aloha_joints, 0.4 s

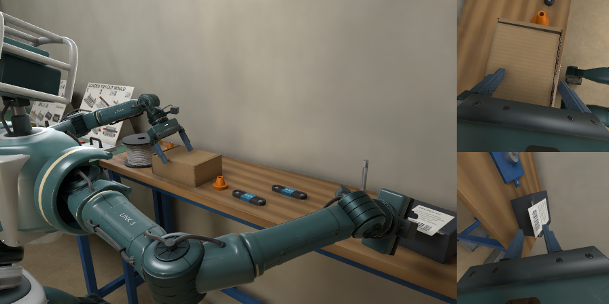R joints 110 102 -102 72 -71 38 -119, 436 -743 94, 87 -20 -45, 44 -10 89, 38. L joints 90 30 -74 91 -80 76 -29, 500 13 86, 9 -52 -85, -99 0 -10, 110. Torso joints 250. Base. Camera -247 -851 463, 73 61 -32, 64 -77 -3
[1.563, 0.517, -1.288, 1.597, -1.398, 1.324, -0.514, 1.00, 1.925, 1.783, -1.772, 1.259, -1.237, 0.658, -2.073, 0.35, 0.250, 0.000, 0.000, 0.000]

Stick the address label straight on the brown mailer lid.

[1.554, 0.507, -1.296, 1.572, -1.386, 1.337, -0.518, 1.00, 1.905, 1.648, -1.843, 1.111, -1.115, 0.602, -2.146, 0.35, 0.250, 0.000, 0.000, 0.000]
